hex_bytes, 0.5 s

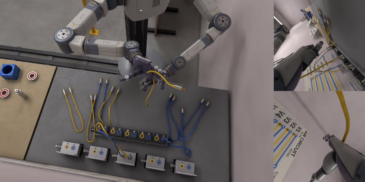R 7 714 322, -32 -35 -88, 95 -18 -27, 96, tips 15 -36 107, 21 129 108, 4 130 109, -13 130 105, -30 124 85. L 65 1027 414, -26 18 -95, 96 -4 -27, 0, tips 65 -96 80, 23 -81 105, 4 -84 112, -13 -79 106, -31 -69 91. Base. Camera 1184, -1 92 38, 100 1 0

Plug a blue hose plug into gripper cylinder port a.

80080080080080080000080080080080080080080080080080080080080080080080F898B617BC7E37E8FFF800800800800800800800800800800800800800800800800800800
